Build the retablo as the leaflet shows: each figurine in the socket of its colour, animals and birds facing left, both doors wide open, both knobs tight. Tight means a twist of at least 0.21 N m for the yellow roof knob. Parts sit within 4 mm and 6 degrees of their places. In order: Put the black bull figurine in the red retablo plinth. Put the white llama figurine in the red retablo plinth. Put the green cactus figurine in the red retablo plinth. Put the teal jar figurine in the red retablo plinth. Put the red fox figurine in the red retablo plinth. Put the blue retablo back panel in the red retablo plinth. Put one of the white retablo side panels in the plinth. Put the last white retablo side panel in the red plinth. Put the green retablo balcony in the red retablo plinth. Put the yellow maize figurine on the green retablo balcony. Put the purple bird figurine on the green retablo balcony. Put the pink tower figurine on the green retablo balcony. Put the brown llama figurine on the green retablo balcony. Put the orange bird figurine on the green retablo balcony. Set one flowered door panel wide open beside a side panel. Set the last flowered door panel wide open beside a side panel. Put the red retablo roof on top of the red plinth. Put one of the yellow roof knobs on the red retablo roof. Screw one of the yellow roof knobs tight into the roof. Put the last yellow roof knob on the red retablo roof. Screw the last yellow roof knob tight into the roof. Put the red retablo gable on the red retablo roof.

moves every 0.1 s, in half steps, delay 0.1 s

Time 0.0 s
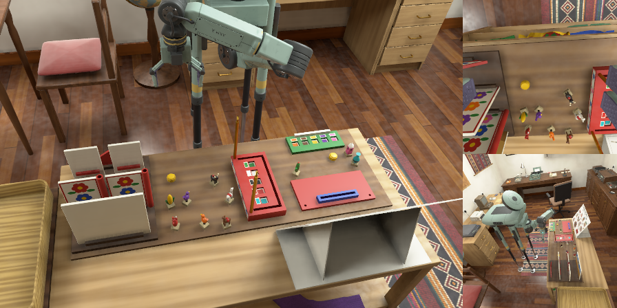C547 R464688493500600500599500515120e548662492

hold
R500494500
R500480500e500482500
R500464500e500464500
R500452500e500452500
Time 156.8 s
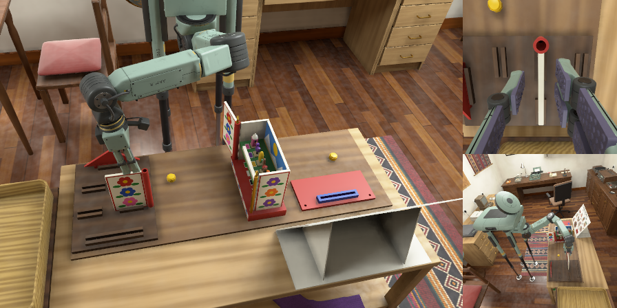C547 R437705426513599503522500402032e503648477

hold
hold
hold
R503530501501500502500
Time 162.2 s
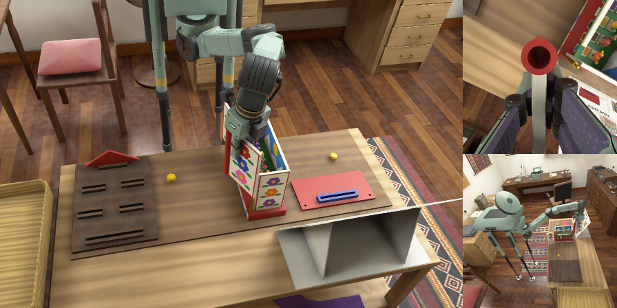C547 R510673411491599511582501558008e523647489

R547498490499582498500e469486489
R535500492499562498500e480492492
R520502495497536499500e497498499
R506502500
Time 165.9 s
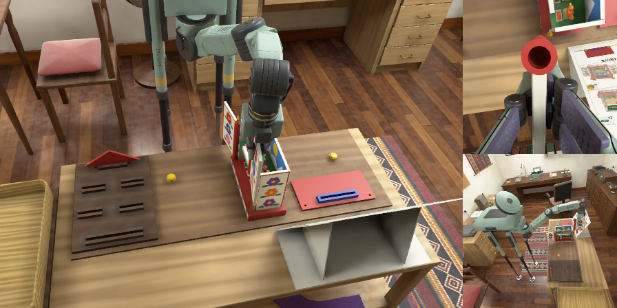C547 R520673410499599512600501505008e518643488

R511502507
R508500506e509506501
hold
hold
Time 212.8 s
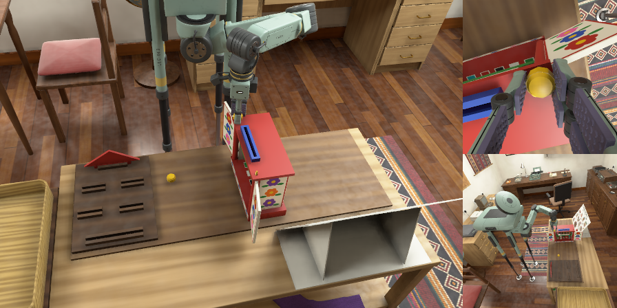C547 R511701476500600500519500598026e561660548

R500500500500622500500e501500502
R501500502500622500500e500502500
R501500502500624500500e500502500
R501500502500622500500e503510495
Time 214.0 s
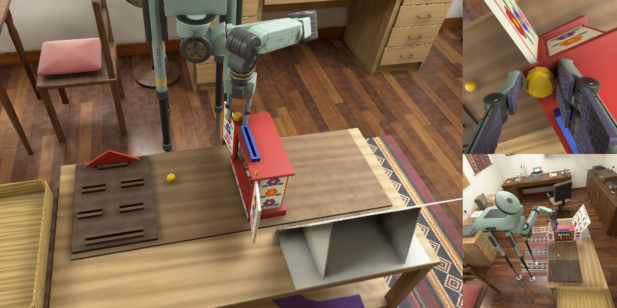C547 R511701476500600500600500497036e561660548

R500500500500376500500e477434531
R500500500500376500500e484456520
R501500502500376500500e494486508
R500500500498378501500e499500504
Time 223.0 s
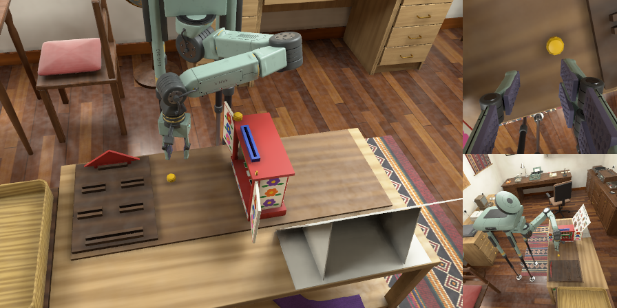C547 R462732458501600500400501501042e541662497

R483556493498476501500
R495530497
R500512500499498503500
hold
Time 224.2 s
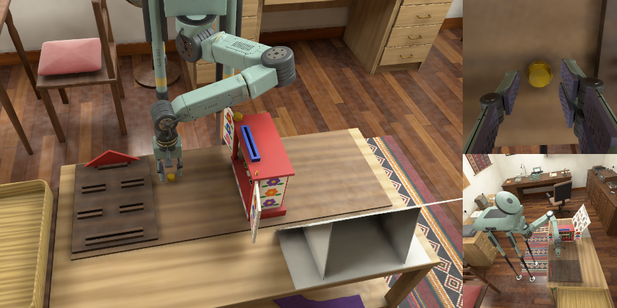C547 R458750456500600501401500485042e539668492

R500516500
R500512500
R500508500
hold
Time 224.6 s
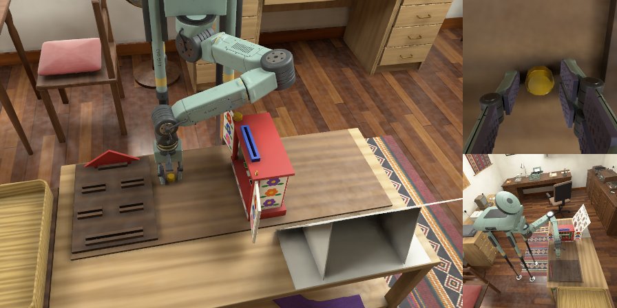C547 R458753456500600500401500485042e539670492

hold
R500500500500500500460
R500500500500500500460
R500500500500500500460
R500500500500500500462
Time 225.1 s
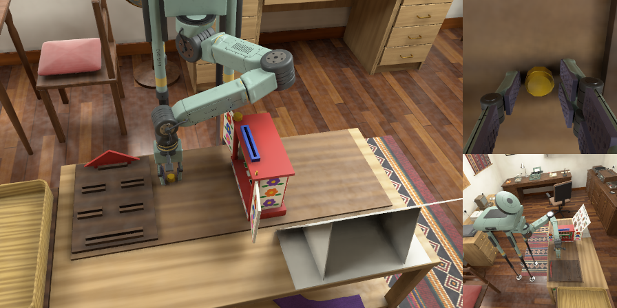C547 R458753456500600500401500485035e539670491

hold
hold
hold
hold
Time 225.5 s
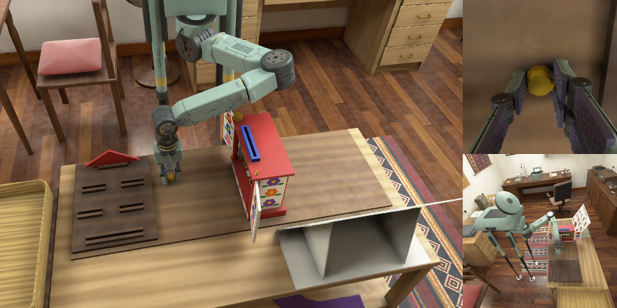C547 R458753456500600500401500485026e539670491

R500486500
R504468499500498500500
R516440490500484500500
R532418481500466500500
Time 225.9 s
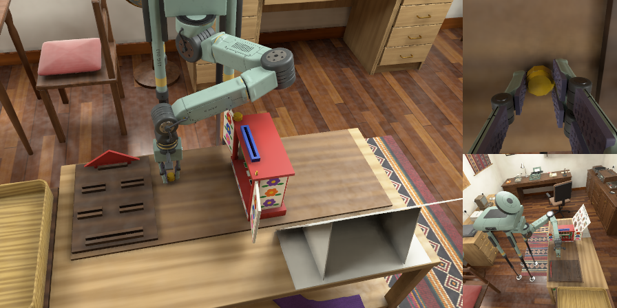C547 R459749456500600500401500483026e540667494

R552406468500444500500
R570404457500428500500e522458547
R579404452500418500500e524484540
R582404449502414499500e520488533
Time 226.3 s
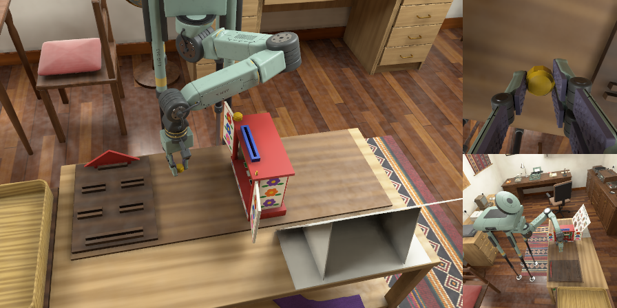C547 R468732450500600500413500450026e543660501

R582408449502414499500e514494523
R582408449502414499500e505480520
R582408449499412498500e494460519
R586406448499410498500e484448516
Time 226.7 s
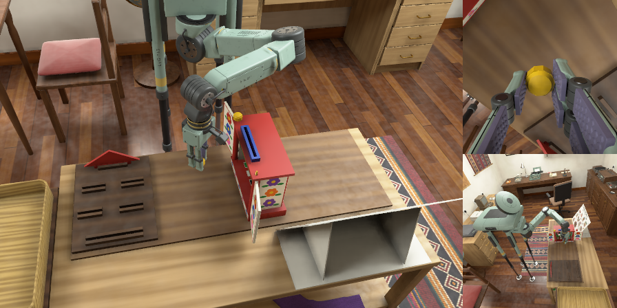C547 R488710438499600501466500406026e546655508

R586418448499410498500e488474502
R587436445499406498500e489490491
R589464445499406498500e487492487
R586486448499410498500e487490487
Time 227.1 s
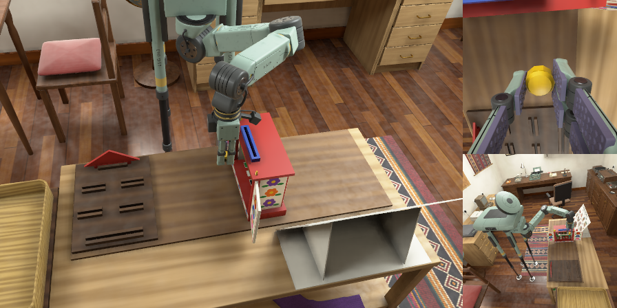C547 R505694427499600500531501405026e543651507

R573496454499422498500
R554502465499442498500
R533512478499464498500
R516518490497484499500
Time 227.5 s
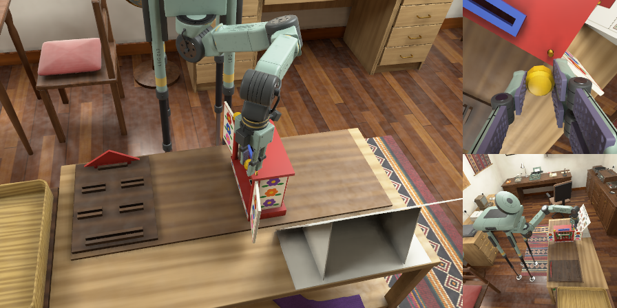C547 R518693419500600501571501429026e541650505

R505516496
R502506499500500500500
hold
hold
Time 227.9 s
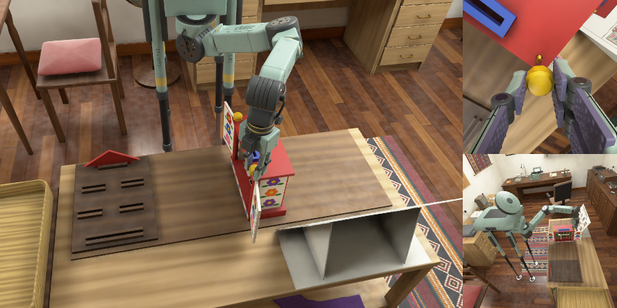C547 R521696418500600500576500435026e541651505

R504502507
R511504513502500499500
R511506515
R508506512
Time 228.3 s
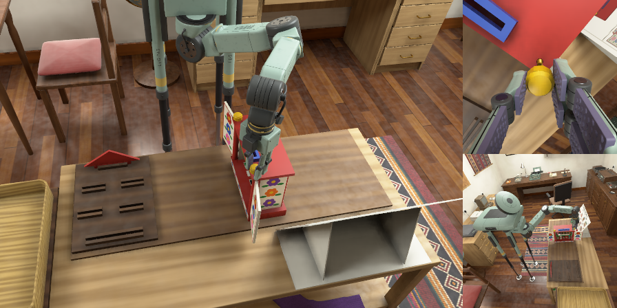C547 R521696419500600500576500435026e542651506

R504504507
hold
hold
R499502498
R500504500
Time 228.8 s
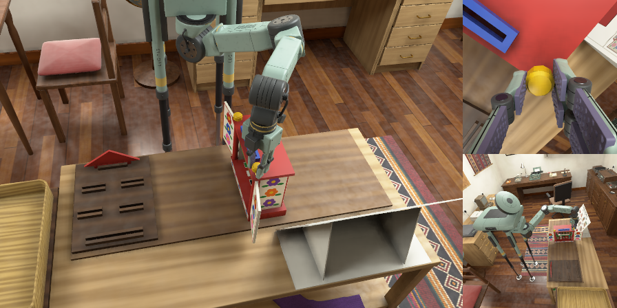C547 R523697421500600501576501435026e543651507

R502508499
R502510499
R500512500
R500510500
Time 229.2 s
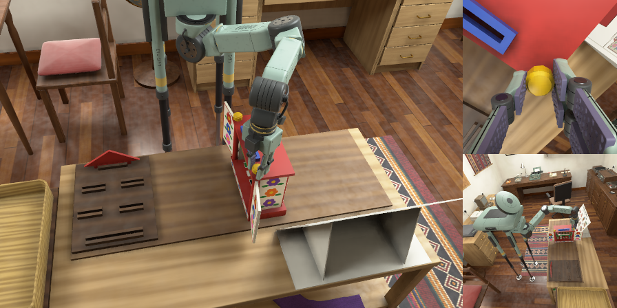C547 R523698421500600501576501435026e544651507

R500510500
hold
hold
hold
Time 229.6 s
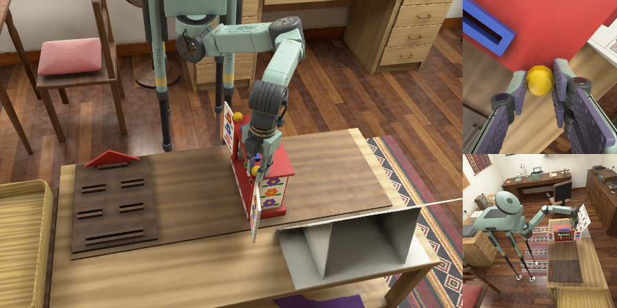C547 R523700421500600501576501435026e544652507

R500500500498546501500
R500502500498594501500
R500502500498618501500
R500502500498618501500
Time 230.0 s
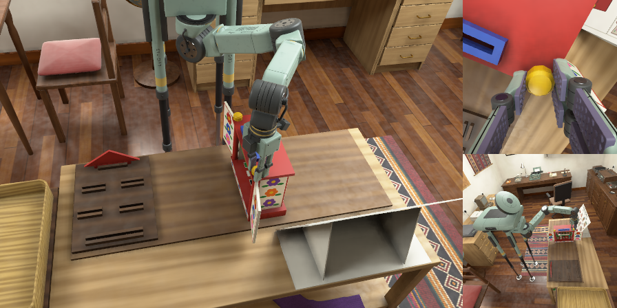C547 R523700421500600500552500414026e545654507

R500502500498618501500
R501502497500618500500
R501502497500616500500
R501502497498616501500
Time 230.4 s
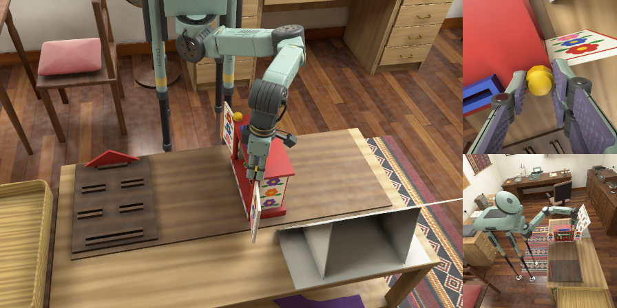C547 R523700421500600501469501405026e546658506

R501502497498618501500
R501502496500618500500e504526492
R499502496500618500500e499506496
R499502496501616502500e498496501
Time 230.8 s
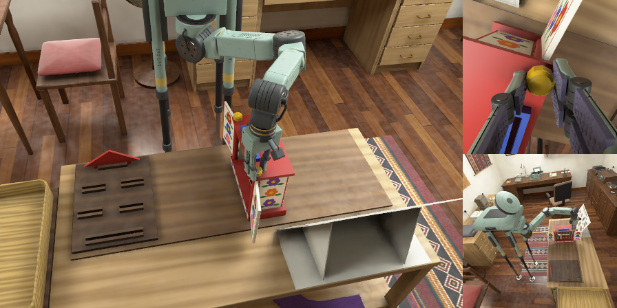C547 R523700421500600500408501461026e547662505

R499502496499618503500
R499502496498620501500
R498502494498620501500e500500500
R496502495501618502500e496490501
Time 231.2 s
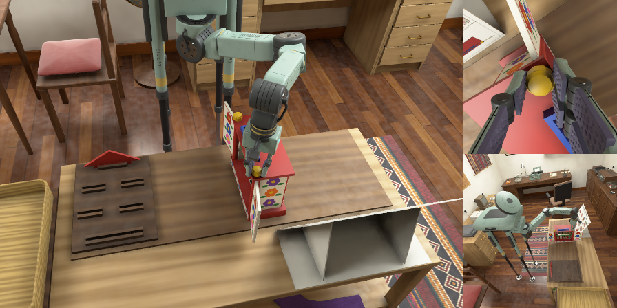C547 R523700421500600500409500542026e547663505

R497502497500618500500
R497502497500618500500
R495502497501618502500e499500498
R495502497501620502500e498492501
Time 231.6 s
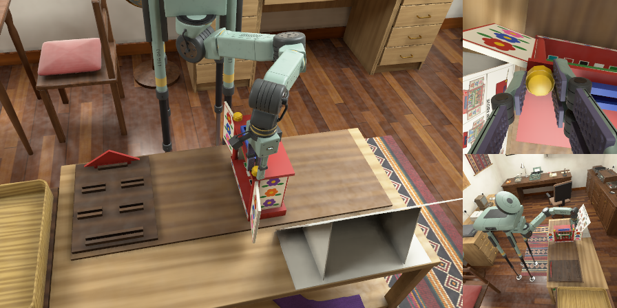C547 R523700421501600500472500596026e547662505

R495502497500620500500
R496502499500616500500
R496502499501618502500e497496499
R496502499502618499500
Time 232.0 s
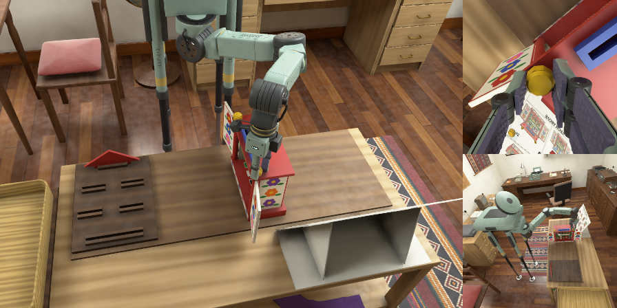C547 R523700421500600499554500584026e547663505

R496502499500616500500
R496502501500612500515
R496502501502574499510
hold
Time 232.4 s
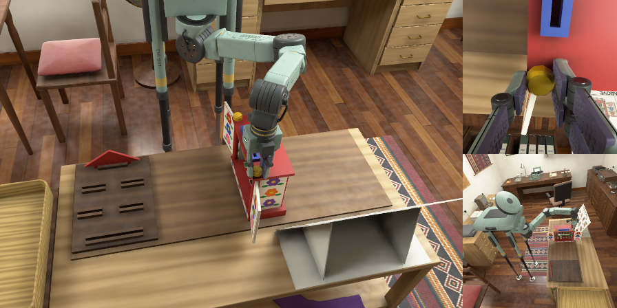C547 R523700421500600500599500510028e547664505

R500500500500504500500
R502500499500492500500
R500500500500450500500
R499500498500406500500
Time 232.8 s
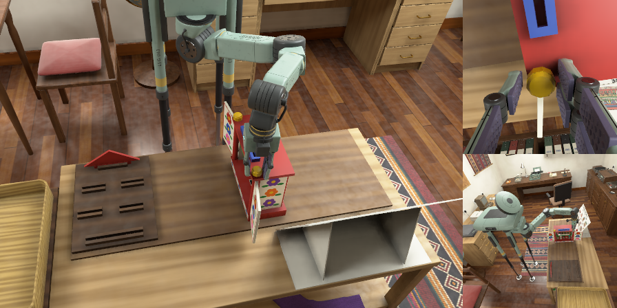C547 R523701421500600500600500507036e547664504

R500500500498382501500e499478509
R500500500498378501500
R500500500500380500500
R500500500501378502500
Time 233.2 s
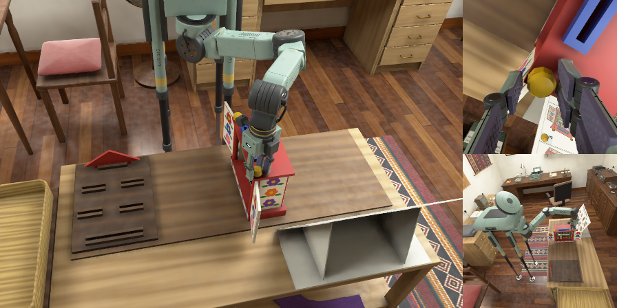C547 R523701421500600500568500573036e547660506

R500500500500378500500
R501500502500378500500
R500498500500378500500
R500500500500378500500
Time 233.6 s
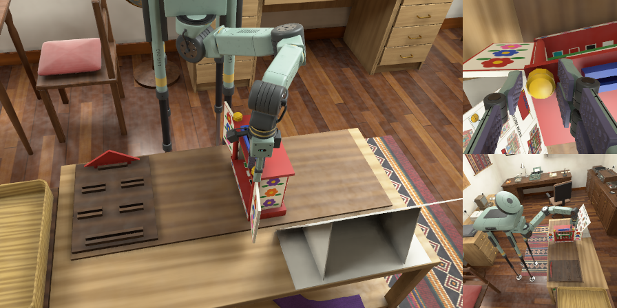C547 R523701421500600500488500599036e546656507

R500500500500378500500
R500500500498380501500e499492504
R502498499500380500500
R500500500500378500500e500502500
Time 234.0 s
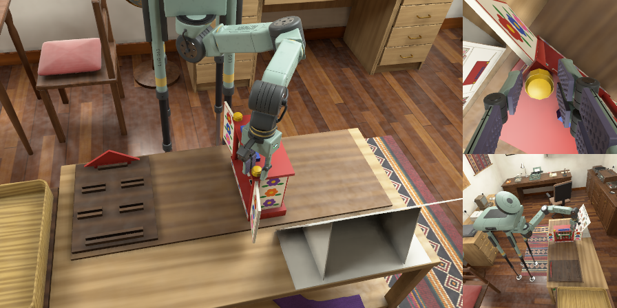C547 R523701421500600500416500554036e544652508

R500500500500378500500e502504499
R500500500500380500500
R500500500500378500500e502504499
R500500500500378500500
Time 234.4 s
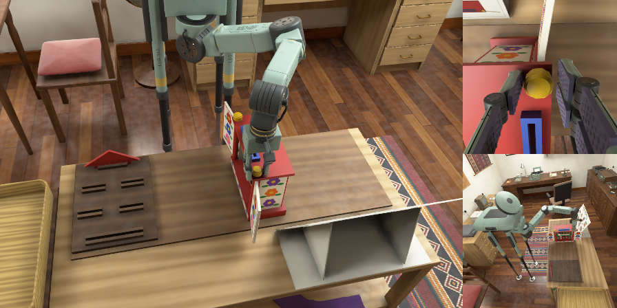C547 R523701421500600500405500470036e544652508

R500502500500380500500e499494503
R500500500500380500500e500500500
R500498500500378500500
R500500500500378500500e502506499
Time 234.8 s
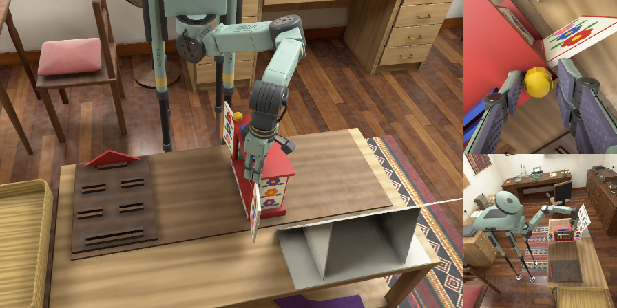C547 R523701421500600500471500404036e544652508

R500498500500376500500e502504499
R500502500500380500500
R500500500500378500500
R500500500500386500464
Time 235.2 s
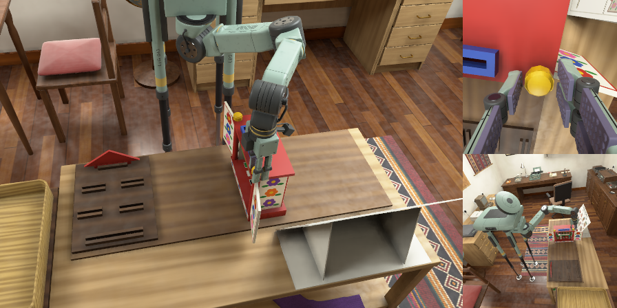C547 R523701421500600500546500411036e544651508

R500500500500428500500
R500500500500472500500
hold
hold
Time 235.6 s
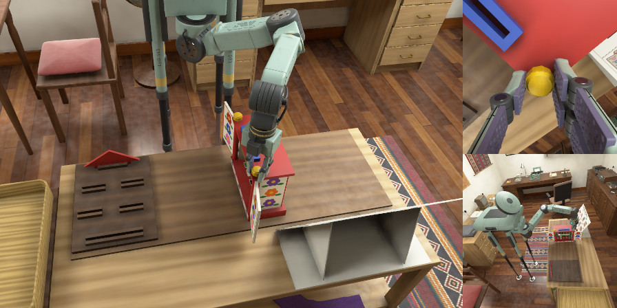C547 R523701421500600500586500449027e542648509

hold
hold
hold
R500498500500548500500
R500498500500598500500
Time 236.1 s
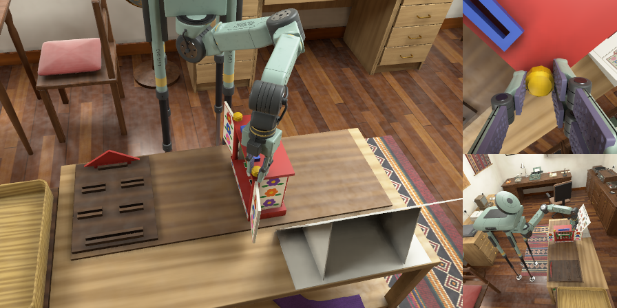C547 R523701421500600500586500449026e543648509

R500498500500618500500
R500498500500622500500
R500498500500622500500
R500498500500624500500
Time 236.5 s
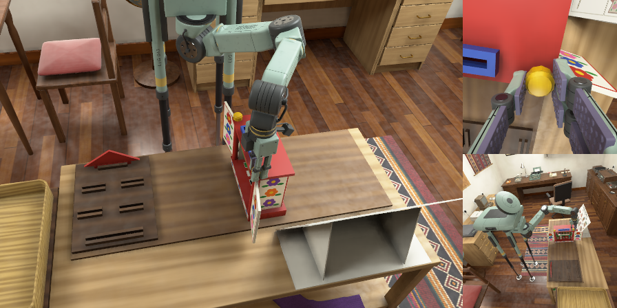C547 R523701421500600500527500404026e544652508

R502498499500622500500e508530491
R501500497500620500500
R501500497500622500500
R501500497500622500500
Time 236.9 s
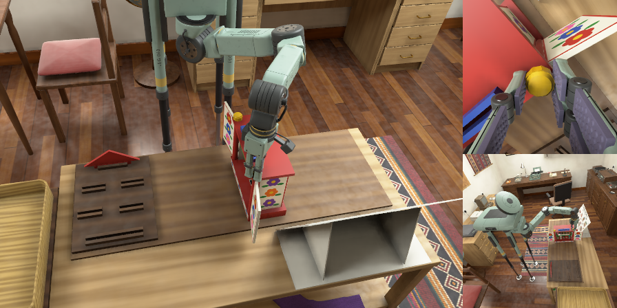C547 R523701421500600500443500418026e546658507

R501500496500620500500
R499500496500622500500
R499500496500620500500
R499500496500622500500e499500498
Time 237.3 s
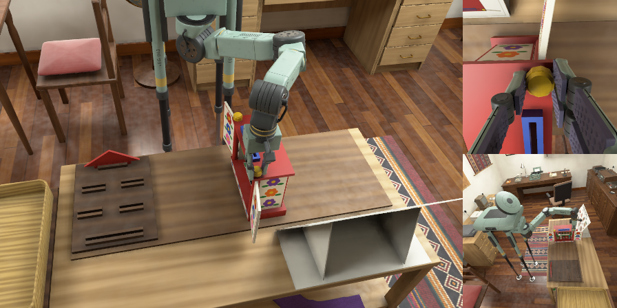C547 R523701421500600500400500492026e547662505

R499500496498622501500e498490501
R499500496498622501500
R497500497500622500500
R497500497500620500500e497496499
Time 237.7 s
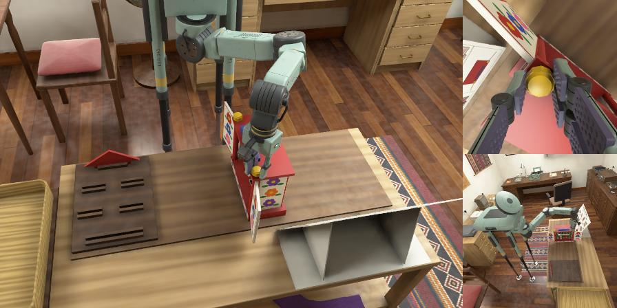C547 R523701421500600500438500579026e547663505

R497500497500622500500
R497500497501624502500
R495500497501624502500e501508497
R496500499500622500500e499490503
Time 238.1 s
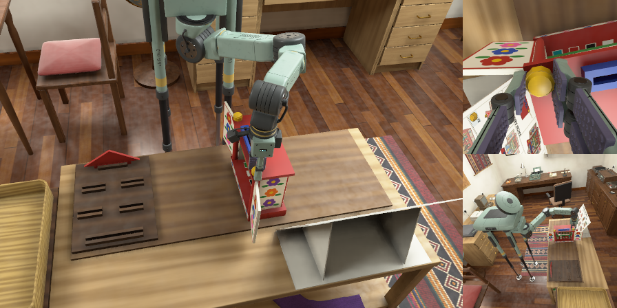C547 R523701421500600500509500600026e547663505

R496500499500622500500
R496500499501622502500
R496500501501622502500
R496500501500612500514
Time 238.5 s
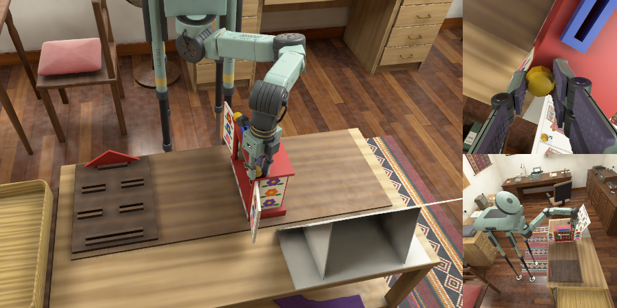C547 R523701421500600500583500556026e547663505

R496500501500572500510
R498500501501530502500
hold
R500500500500492500500
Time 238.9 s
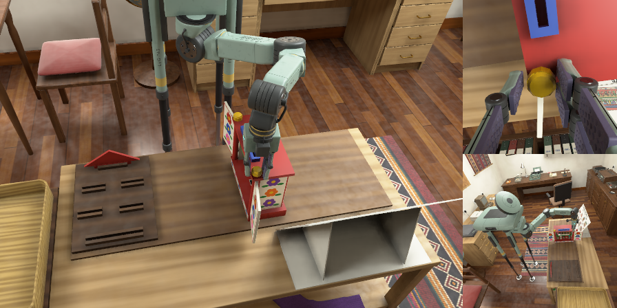C547 R523701421500600500600500505036e547665504

R500500500500450500500
R500500500500406500500
R500500500500382500500
R500500500500380500500e496476508
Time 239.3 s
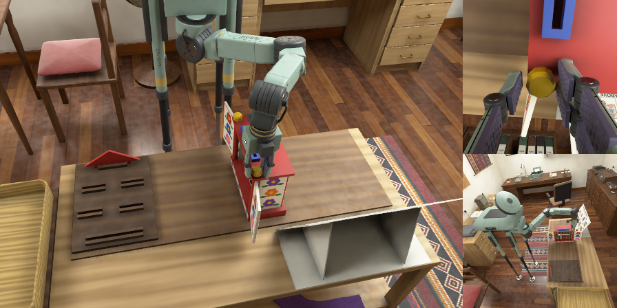C547 R523701421500600500592500538036e547664505

R500500500500378500500
R500498500500380500500
R500500500500380500500
R502500499500378500500
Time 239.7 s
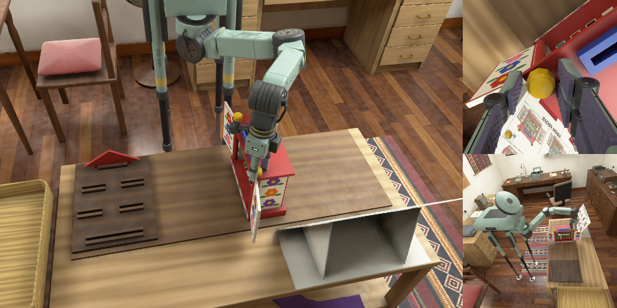C547 R523701421500600500530500595036e546659506

R500500500500378500500
R500498500500378500500
R500500500500378500500
R502500499500378500500
